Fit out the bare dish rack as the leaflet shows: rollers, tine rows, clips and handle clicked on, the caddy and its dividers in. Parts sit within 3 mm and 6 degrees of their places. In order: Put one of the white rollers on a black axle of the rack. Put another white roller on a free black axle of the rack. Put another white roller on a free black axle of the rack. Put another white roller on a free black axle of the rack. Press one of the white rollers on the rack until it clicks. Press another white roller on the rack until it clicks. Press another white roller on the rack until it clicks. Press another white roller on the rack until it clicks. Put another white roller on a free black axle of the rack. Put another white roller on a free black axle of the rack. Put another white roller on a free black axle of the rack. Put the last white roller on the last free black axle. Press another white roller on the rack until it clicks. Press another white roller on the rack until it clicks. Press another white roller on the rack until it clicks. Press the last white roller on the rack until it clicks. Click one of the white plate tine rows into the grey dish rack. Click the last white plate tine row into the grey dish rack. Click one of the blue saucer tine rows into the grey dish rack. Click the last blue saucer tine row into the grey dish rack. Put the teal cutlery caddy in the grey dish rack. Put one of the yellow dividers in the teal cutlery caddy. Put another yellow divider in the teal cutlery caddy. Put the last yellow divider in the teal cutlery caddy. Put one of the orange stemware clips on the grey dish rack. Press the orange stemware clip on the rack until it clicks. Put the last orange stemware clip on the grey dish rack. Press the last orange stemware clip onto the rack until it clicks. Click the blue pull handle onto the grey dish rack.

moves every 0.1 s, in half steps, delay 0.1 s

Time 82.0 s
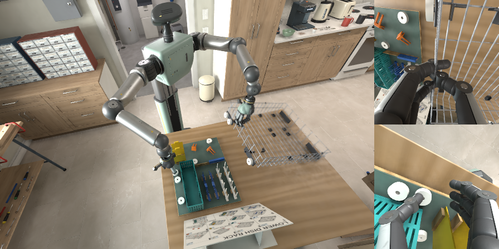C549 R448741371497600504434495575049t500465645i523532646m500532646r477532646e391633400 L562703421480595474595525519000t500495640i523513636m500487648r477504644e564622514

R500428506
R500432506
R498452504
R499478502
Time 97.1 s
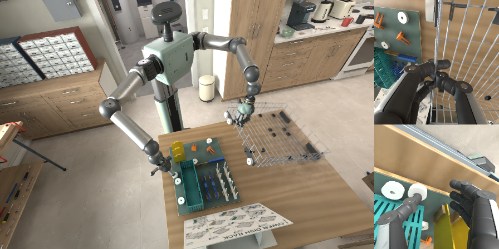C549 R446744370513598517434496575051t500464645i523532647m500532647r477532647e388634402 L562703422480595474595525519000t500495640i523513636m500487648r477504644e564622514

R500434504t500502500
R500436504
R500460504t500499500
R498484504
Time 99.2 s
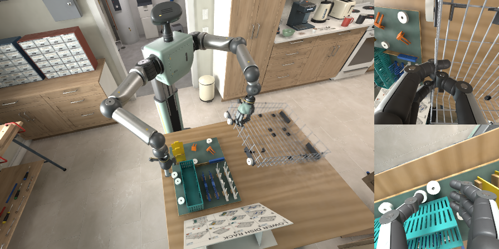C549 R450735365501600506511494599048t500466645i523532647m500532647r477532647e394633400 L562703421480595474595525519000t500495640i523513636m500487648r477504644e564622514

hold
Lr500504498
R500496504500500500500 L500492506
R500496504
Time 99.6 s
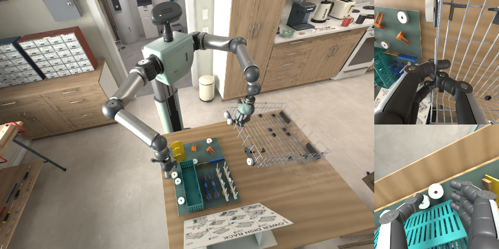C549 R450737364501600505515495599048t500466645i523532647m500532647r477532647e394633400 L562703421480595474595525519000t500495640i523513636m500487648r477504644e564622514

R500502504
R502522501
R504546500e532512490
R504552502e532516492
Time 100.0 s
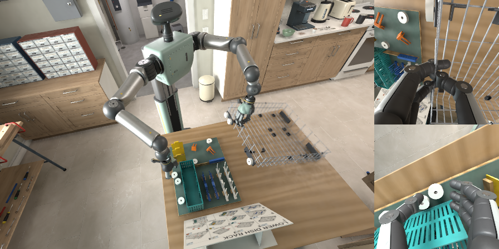C549 R450741364501600505515495599048t500466645i523532647m500532647r477532647e397635399 L562703422480595474595525519000t500495640i523513636m500487649r477504644e564622514

R501544503e527514492
R498524504e517508496
Re510504498
hold
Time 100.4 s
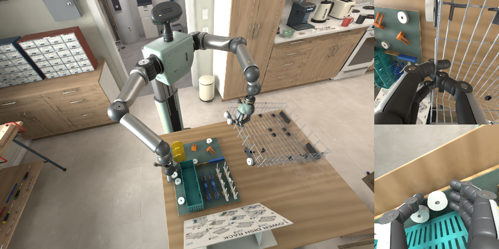C549 R451749364501600506515494599048t500466645i523532647m500532646r477532646e399636398 L562703421480595474595525519000t500495640i523513636m500487649r477504644e564622514

hold
Rt500502500i500498500m500499500r500499500
R498496504t500506500i500495500m500495500r500495500
Rt500509500i500491500m500492500r500492500
R499498502t500511500i500489500m500489500r500489500
Rt500506500i500495500m500494500r500495500
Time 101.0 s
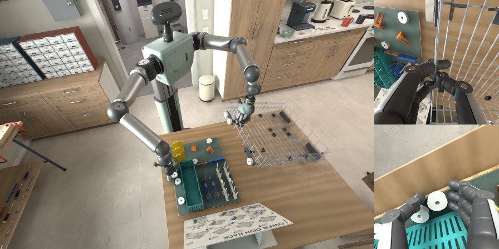C549 R451749364501600505515494599041t500471645i523528647m500529646r477528646e399636398 L562703422480595474595525519000t500495640i523513636m500487649r477504644e564622514

Rt500505500i500495500m500495500r500495500
R499500502m500494500r500496500
hold
Rt500501500r500501500
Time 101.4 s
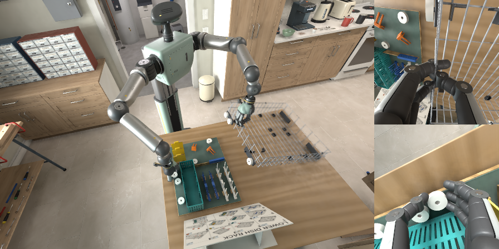C549 R451749364501600506515494599031t500477645i523521647m500525647r477522647e399636398 L562703422480595474595525519000t500495640i523513636m500487649r477504644e564622514

R499498502t500510497i500496499m500495499r500496499
R499486502t500518493i500492497m500491497r500491497
R499468502t500518493i500492497m500491497r500489497
R500446504t500513495r500490497
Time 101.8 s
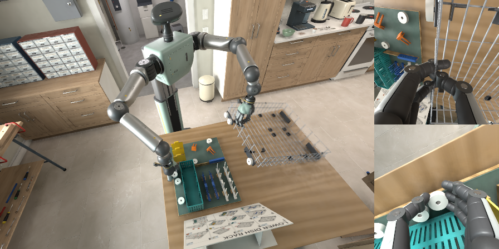C549 R451747364501600505515494599025t500481644i523515645m500523647r477523647e398635398 L562703421480595475595525519000t500495640i523513636m500487649r477504644e564622514

R500432504t500506498i500501501m500494498r500493498
R498432504t500504499i500503502m500496499r500494499
R498440504m500495499
R498464504r500492498
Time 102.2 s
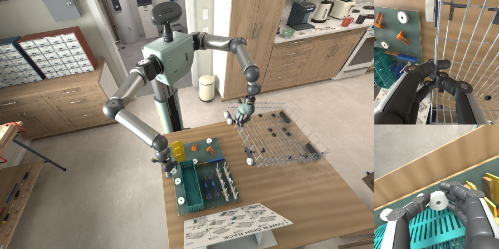C549 R451734364501600505515495599025t500480645i523514645m500524647r477523647e393631400 L562703422480595474595525519000t500495640i523513636m500487649r477504644e564622514

Rt500503499i500502500m500497499r500495498
Rr500496499
Rt500502499i500502500m500498499
Rr500495499
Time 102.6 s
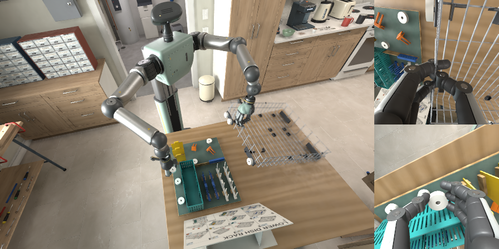C549 R451731364501600505515495599026t500479645i523516646m500523646r477523647e393631400 L562703421480595474595525519000t500495640i523513636m500487649r477504644e564622514

Rt500505499m500498500r500494499
R498480504t500507498i500499500m500497500r500493498
R498452504
R513428505501506498500
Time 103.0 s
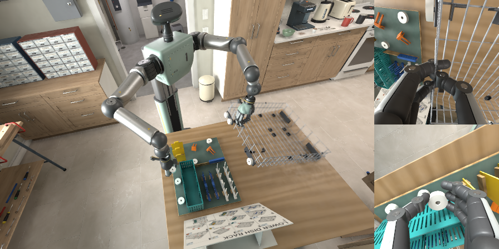C549 R451728364501600505515495599026t500479645i523516646m500523647r477522647e392630400 L562703421480595474595525519000t500495640i523513636m500487649r477504644e564622514

R536420508501518492500t500505498r500494498e509472499
R565438510504532486500t500505499r500495499e522474494
R593468511507546483500i500501500m500498499e535484489
R611492514511556479500
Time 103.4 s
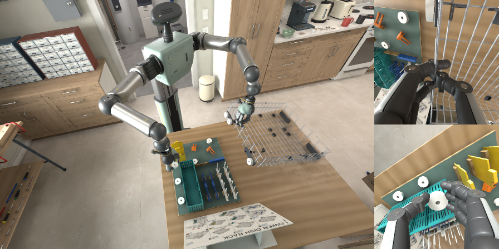C549 R459715365508600506528492596026t500479645i523516646m500523647r477522647e393626400 L562703422480595474595525519000t500495640i523513636m500487649r477504644e564622514

R616498518515560476500
R614498524519562475500t500504499
R610498527523560475500r500495499
R607498530528558475500m500498500
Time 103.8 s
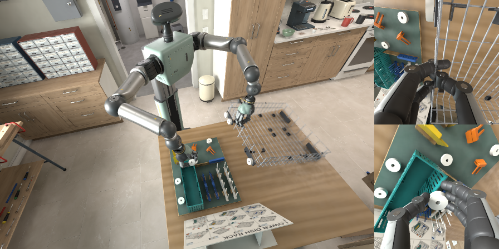C549 R484715368527596509563476574026t500479645i523516646m500523646r477522647e401627398 L562703421480595474595525519000t500495640i523513636m500487649r477504644e564622514

R602498530532556476500r500496499
R597498532535556478500t500503499
R591498532537554479500
R583500528539552479500i500501501m500499500
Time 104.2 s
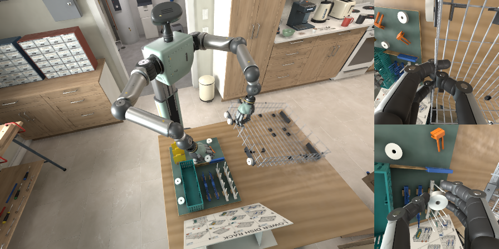C549 R507714374547587514581451533026t500479645i523517646m500523647r477523647e406633396 L562703421480595474595525519000t500495640i523513636m500487649r477504644e564622514

R578500526543550481500t500503499
R572500524544550482500
R567500522546548483500
R557500519546544483500t500502500
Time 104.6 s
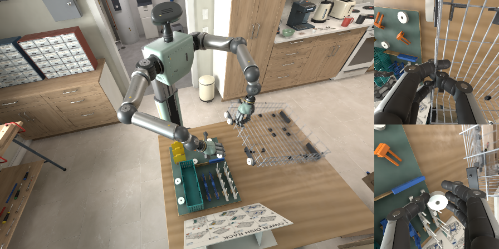C549 R525715379564574518577438484027t500479645i523518647m500524647r477523647e410641396 L562703421480595474595525519000t500495640i523513636m500487649r477504644e564622514

R548500516543538485500r500497499
R539498510540532487500t500502499e513534505
R534498508538530488500e510532506
R529498503542532487500i500501500m500500499e508536508
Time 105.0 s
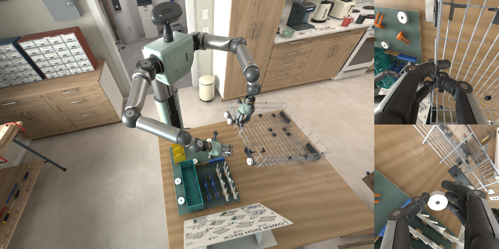C549 R538715382578559520557444440027t500478645i523518647m500523647r477522647e412651398 L562703421480595474595525519000t500495640i523513636m500487649r477504644e564622514

R528496501548534488500e510538508
R528494496551534487500t500504499i500500499m500499500r500496499
R524492495554534486500t500506498i500498499m500497499r500494498
R518492492551532487500t500509497i500497499m500496499r500493498
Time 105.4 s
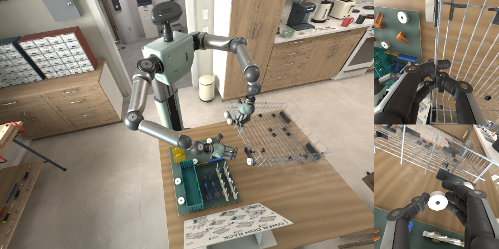C549 R544714381588544518534468412027t500479645i523518646m500524647r477522647e413659400 L562703421480595474595525519000t500495640i523513636m500487649r477504644e564622514

R518490494544528488500
R520494498534520491500r500493498
R529500503523514492500
R527502507512508496500i500499500
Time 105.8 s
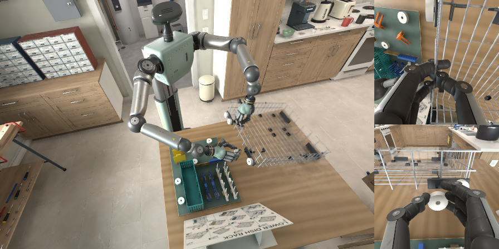C549 R549713379594532513515495401025t500480645i523516646m500523646r477522647e414666402 L562703421480595474595525519000t500495640i523513636m500487649r477504644e564622514

Li500507495
hold
hold
Rt500504499i500501500m500498500r500494498
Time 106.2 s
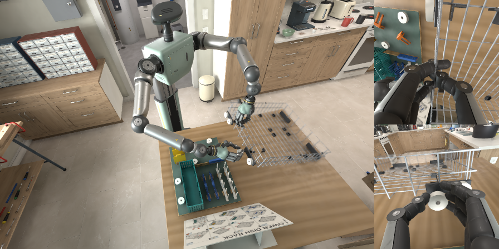C549 R552714379594530512513499401025t500480645i523515646m500523646r477522647e415667403 L562703421480595474595525519000t500495640i523513636m500487649r477504644e564622514

R503498503 Li500506496
R512502507
R524504510499500502500m500498500
R526506511
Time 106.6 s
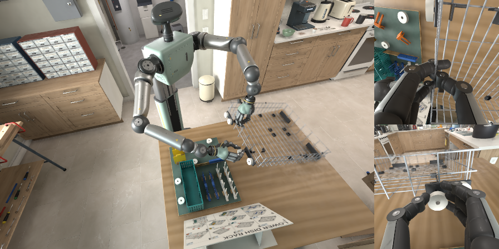C549 R553714379594530512513499401026t500479645i523516646m500523647r477522646e417667403 L562703421480595474595525519000t500495640i523513636m500487649r477504644e564622514

R522504509r500495499
R517502507
R516500509i500501501
R515502506t500504499
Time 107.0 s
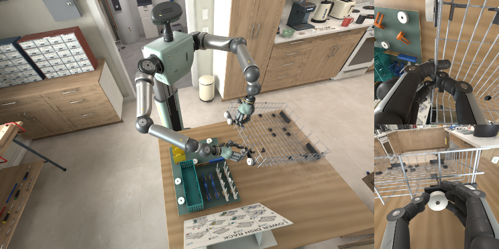C549 R558716381594531512513499401026t500479645i523516646m500523647r477522647e422669403 L562703421480595474595525519000t500495640i523513636m500487649r477504644e564622514

R515502506i500501500
R512500507 Lm500530485
Rm500499500r500495499
hold
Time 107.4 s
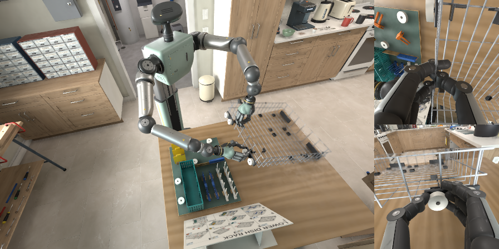C549 R561716381594531512513499401026t500479645i523517646m500523647r477522647e424669404 L563703421480595474595525519000t500495640i523514636m500487649r477504644e564622514

Rt500505498i500499500m500498499r500494498
R498496506 Li500506496
R488494504
R478490500t500507498m500497499r500493498e489490495
R473488497t500509497i500498499m500496499r500492498
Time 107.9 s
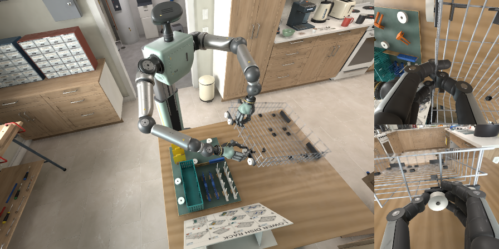C549 R559716381594531512513499401026t500479645i523516646m500523647r477522646e422668403 L562703422480595474595525519000t500495640i523514636m500487649r477504644e564622514

R474488500
R482494501
Rt500508498
hold
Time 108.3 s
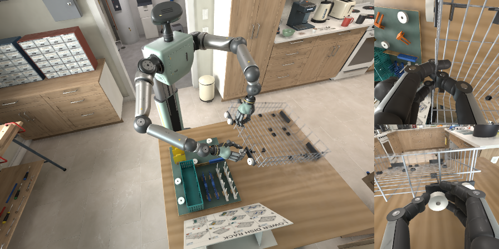C549 R555715380594531512513499401025t500480644i523514645m500523647r477522646e419667403 L562703421480595474595525519000t500495640i523514636m500487649r477504644e564622514

hold
R505498504498502506500
R512498507496504509500t500507498i500501500m500497499r500494498
R518498510t500506499i500501501r500494499
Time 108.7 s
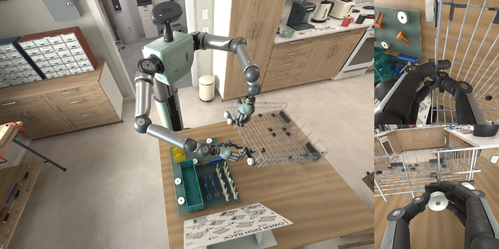C549 R556715380594534511512498401025t500480645i523514645m500523647r477522646e420667402 L562703421480595474595525519000t500495640i523514636m500487649r477504644e564622514

R520504510
R520504509t500505499m500498500
R518502508t500503499i500502501m500499500r500495499
R514500508t500502499r500496499 Lt500475479
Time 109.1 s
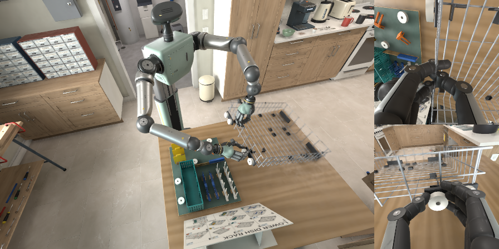C549 R560716381593535510511498401026t500480645i523516646m500523646r477522647e423667403 L562703421480595474595525519000t500495640i523514636m500487649r477504644e564622514

Li500506496m500531485
R502498505m500499500r500496499 Lr500502499
Lt500474478
R500498504t500503499i500500499m500498499r500494498 Li500506497
R490496502t500504499i500499499m500497499r500493498 Li500505497
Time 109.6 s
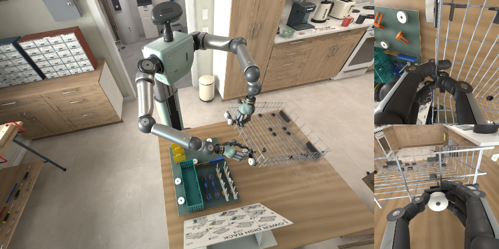C549 R561716381593535510512498401026t500480645i523517646m500524647r477523647e425668403 L563703421480595474595525519000t500495640i523514635m500487649r477505643e564622514

R480492500
R472490499t500507498m500497499r500493498 Lt500474479i500506496r500503499
R472488499t500508498i500498500
R481492499 Li500507496
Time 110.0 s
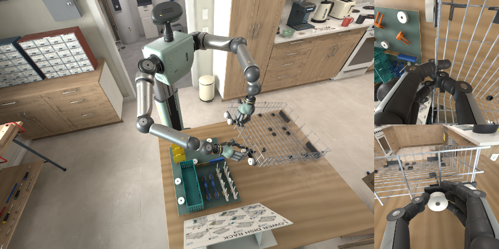C549 R557715381593535510511498401026t500479645i523516646m500523646r477522647e420667402 L562703422480595474595525519000t500495640i523514636m500487649r477505644e564622514

Rt500507498i500499500r500492498 Lt500474478m500532485
Rt500506498r500494499 Lt500473477
R500496504t500505499i500501500m500498500 Lm500533484
Rt500503499i500502500r500495499 Li500508495
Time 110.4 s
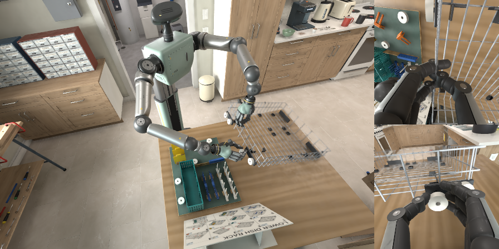C549 R556715380593535510511498401025t500480645i523515646m500523646r477523647e420667402 L562703421480595474595525519000t500494641i523514637m500486649r477505644e564622514

R503496503500494500500
R506496502503488499500m500499500
R511498505503490499500t500502500r500496499 Lt500473476r500503499
R516502509502494501500t500503499r500494498 Li500506496
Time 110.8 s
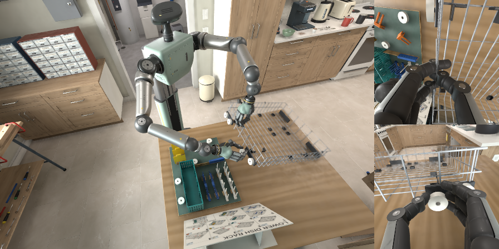C549 R557715380593535515516499401026t500479645i523517646m500523647r477523647e423666402 L562703421480595474595525519000t500494641i523515636m500486650r477506644e564622514

R518502510 Lr500501500
R518502510r500496499
R515502506r500496499 Lt500473475m500535483
R515500506t500504499m500498500r500495499 Lr500502499
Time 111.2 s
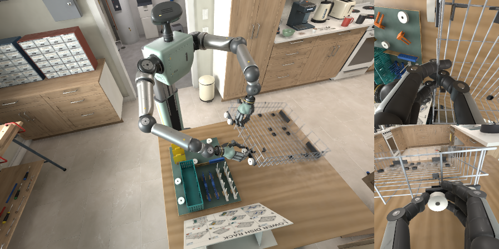C549 R561716381592535517518500402027t500479645i523517646m500523647r477522647e427667403 L562703421480595474595525519000t500494641i523515636m500485650r477505644e564622514

R508498506t500505498r500494498 Li500505497
hold
Rm500498499 Lt500472474i500504498r500501500
Rt500505499i500499500 Li500504497
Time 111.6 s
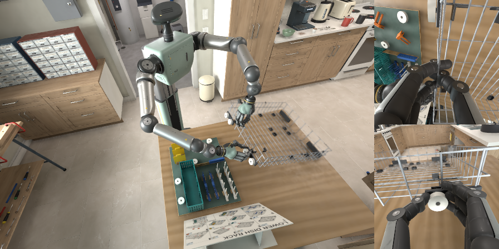C549 R562717381592535517518500402026t500479645i523517646m500523647r477522647e428667403 L562703421480595474595525519000t500494641i523516636m500485650r477506644e564622514

R498496506t500507498i500498500m500497499r500492498 Lt500472473
R490494504t500508498m500496499
R480490500
R473488497t500507498
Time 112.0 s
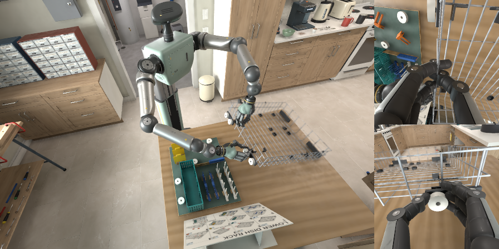C549 R562716382592535517518500402025t500480645i523515646m500523647r477522647e428667403 L562703422480595474595525519000t500493641i523515637m500485650r477506645e564622514

R472490499t500506498m500497499r500494498 Lt500472473i500504497
R482494501t500505499i500501500r500494499 Li500504498
Rt500504499m500498500r500495499 Li500503498r500500499
Rt500503499 Lr500499500
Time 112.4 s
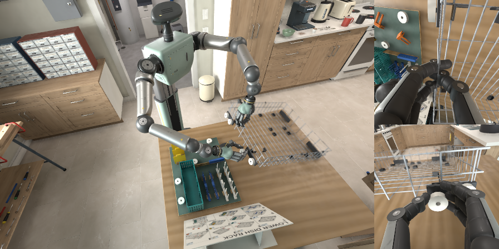C549 R557715381592535517518500402026t500480645i523515646m500523647r477523647e423666402 L562703421480595474595525519000t500493641i523516637m500485650r477506645e564622514

Rt500502499i500502500m500499500r500496499 Lt500471472
hold
R506500502499500497500r500495499e517500501 Li500504497r500501500
R516504504t500503499e527504503
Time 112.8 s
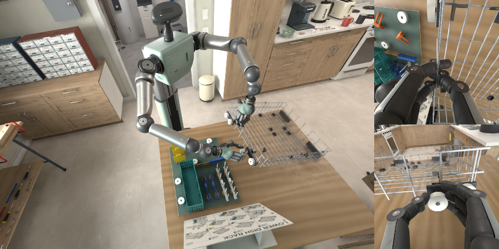C549 R557715380592535517518500402027t500479645i523517646m500523647r477523647e423666402 L562703421480595474595525519000t500493641i523515637m500485650r477505645e564622514

R518504508499500497500t500505499i500499500m500498499r500494498e528508505 Lt500472471
R520500509e528506505
R517502507t500506498r500494498
R516502509i500499500 Lt500472472i500504498
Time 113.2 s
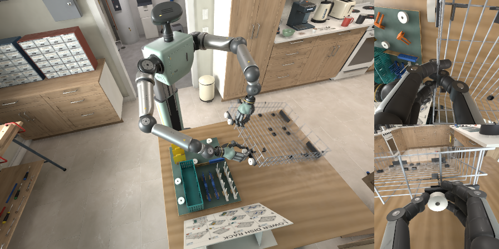C549 R561716381593533517518499402026t500479645i523516646m500523646r477522646e428667403 L562703421480595474595525519000t500493640i523515637m500484651r477505645e564622514

R510500506
Rt500507499i500499500m500497500r500493499 Lt500473474i500500501r500514490
Rt500509497i500498499m500496499r500492498
Rr500491498 Lt500472473i500502499r500509494
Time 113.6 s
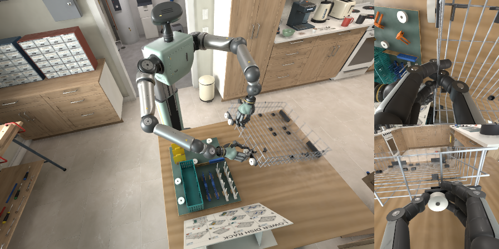C549 R563717381593533517518499402026t500480645i523516646m500523647r477522647e429667403 L562703421480595474595525519000t500493641i523515638m500484651r477508643e564622514

Rt500508498i500499500r500492498 Lt500472472i500503498r500505497
R500498504t500506498m500497499
R490496502
R480492500i500501500
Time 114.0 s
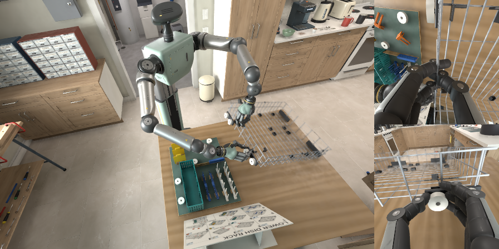C549 R563717381593533517519499402025t500480645i523515645m500523647r477522647e428667403 L562703421480595475595525519000t500492640i523515638m500484651r477508642e564622514

R473490497t500505499r500493498 Lm500537482
R472490499t500504499m500498499
R482492501m500498500 Li500503498
Lr500505497
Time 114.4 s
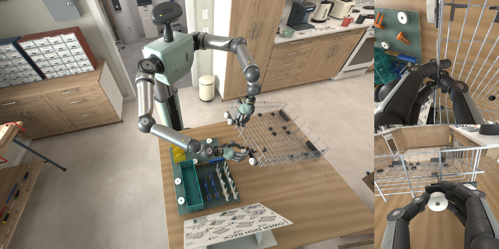C549 R558716380593534517518499402026t500479645i523515645m500523646r477522647e424667402 L562703422480595474595525519000t500492640i523515638m500483651r477509642e564622514

Rt500505499
hold
R500498504
R510498506t500504499i500501501m500499500r500495499 Li500504497
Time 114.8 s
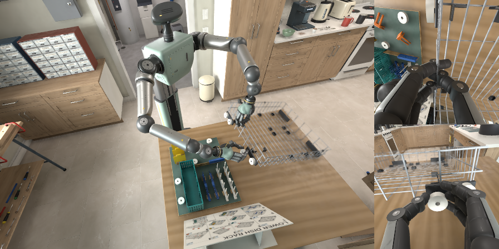C549 R558715380593534517518499402026t500479645i523515645m500523647r477522647e423666402 L562703421480595474595525519000t500491640i523515638m500483651r477508642e564622514

R520500509500498500500r500496499 Lr500504497
R524502510t500503499i500502501
R520502509 Lt500475476m500539481r500504498
R512498507m500500499r500496499
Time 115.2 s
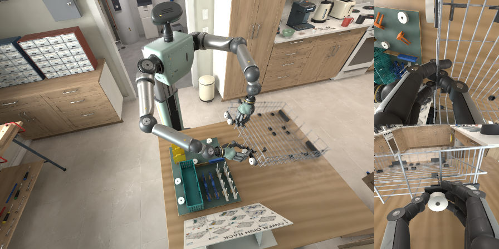C549 R562716381593534518519499402026t500479645i523517646m500523647r477522647e428667403 L562703421480595474595525519000t500489637i523515637m500482652r477509642e564622514

Rt500502499m500499499r500497499
hold
Rt500504499i500499500m500499500r500495499
Rt500507498i500498499m500497499r500493498 Li500504497
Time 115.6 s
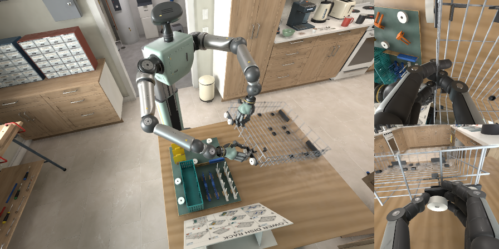C549 R563717381592534518519499402025t500479645i523517646m500522646r477523647e429667403 L562703421480595474595525519000t500489638i523515637m500482652r477509642e564622514

Rt500508498i500497499r500492498e512512507
Re514528514
R502496505m500498500e516534520
Rt500506499r500494499e519536521
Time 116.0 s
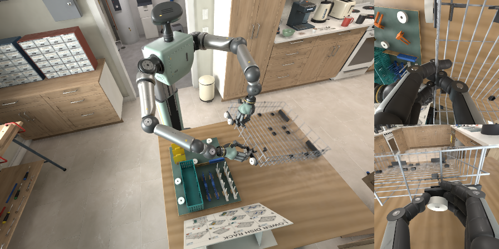C549 R563717381592534518519499402022t500480644i523515646m500520646r477522647e429672405 L563703421480595474595525519000t500488637i523516637m500482652r477509642e564622514

R503496503t500505499i500501500m500499500e523534523 Lt500477479i500504497
Rt500504499e525534523
Rt500503499i500502500m500501500r500495499e527532524
Rt500502500e529530525 Li500504497
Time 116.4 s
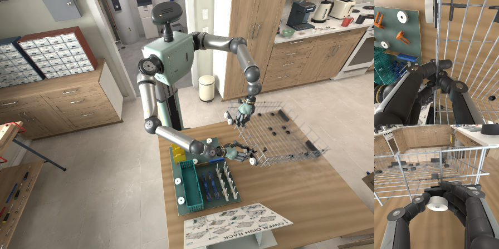C549 R563717381592534518519499402022t500480645i523515646m500520646r477522647e432679410 L563703421480595474595525519000t500488636i523516637m500481652r477510642e564622514

R502494505t500502500i500502501r500496499e532528527
Rr500495498e533524525
R503496503t500504499i500500501e537522526 Li500505497
Rr500496499e539520527
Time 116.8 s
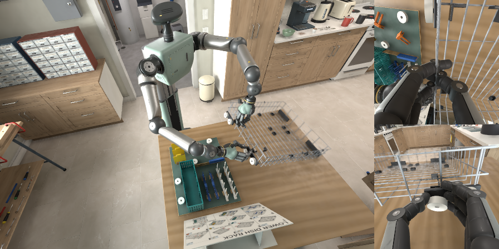C549 R563716381592534518519500402024t500479645i523517646m500521646r477522647e435684414 L563703421480595474595525519000t500488637i523516636m500481652r477510642e564622514

R503496503499502497500t500504499i500499499r500496499e539520527
R501496503e546522535
Re546516530 Lt500479480i500505496
Rr500495499e545508523
